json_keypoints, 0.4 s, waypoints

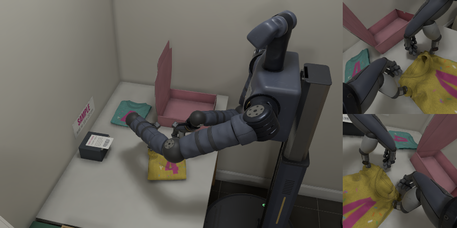R 410 -24 50, 5 23 -97, 66 -74 -14, 43, tips 15 18 124, 21 76 125, 4 75 125, -13 76 121, -28 78 109. L 524 8 51, -17 16 -97, 17 98 14, 42, tips 15 -18 124, 21 -75 125, 4 -75 125, -13 -76 121, -28 -78 109. Base. Camera 150 1199 1264, 18 -75 -63, -97 -23 0
{"right": {"points": [403.7, -51.8, 166.5, 389.5, -1.3, 54.2, 430.7, -47.4, 45.6], "thumb": [14.5, 18.0, 123.8], "index": [21.0, 75.7, 125.0], "middle": [4.2, 75.3, 125.1], "ring": [-12.5, 75.7, 121.2], "little": [-27.9, 77.9, 109.0]}, "left": {"points": [544.2, -12.0, 167.4, 529.1, 37.8, 55.0, 518.8, -22.4, 46.6], "thumb": [14.9, -18.4, 124.3], "index": [20.7, -75.0, 125.2], "middle": [3.8, -75.0, 125.2], "ring": [-12.9, -76.2, 121.4], "little": [-27.9, -77.7, 109.1]}, "base": [0.0, 0.0, 0.000]}

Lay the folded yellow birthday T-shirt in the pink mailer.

{"right": {"points": [402.0, -49.3, 164.7, 392.1, -2.1, 50.5, 432.6, -49.4, 44.6], "thumb": [14.6, 17.9, 123.9], "index": [20.9, 75.8, 124.9], "middle": [4.2, 75.7, 125.1], "little": [-27.9, 78.1, 109.0]}, "left": {"points": [544.4, -12.0, 165.0, 528.5, 32.9, 50.6, 518.9, -27.7, 44.8], "thumb": [15.0, -18.7, 124.3], "middle": [3.8, -75.1, 125.2], "ring": [-12.8, -76.3, 121.4], "little": [-27.9, -77.8, 109.1]}, "base": [0.1, 0.0, 0.000]}
